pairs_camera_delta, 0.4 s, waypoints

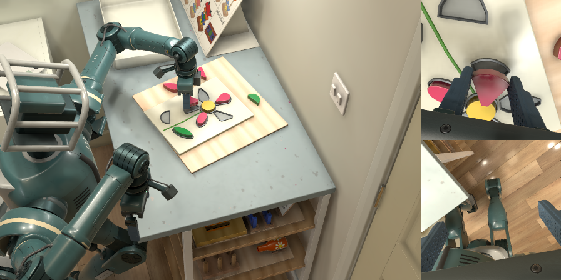R -166 176 1428, 0 64 77, -11 76 -64, 110. L -74 -130 1940, 1 64 76, 4 -76 64, 43. Base. Camera 2321, 0 -64 -77

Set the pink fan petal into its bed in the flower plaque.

R: position x=+0 y=+0 z=+0 | L: position x=-1 y=+4 z=+4 rotation rx=-0.2 ry=-1.3 rz=-0.7 grip=-10 | base forward=+0 left=+0 turn_left=+0.0
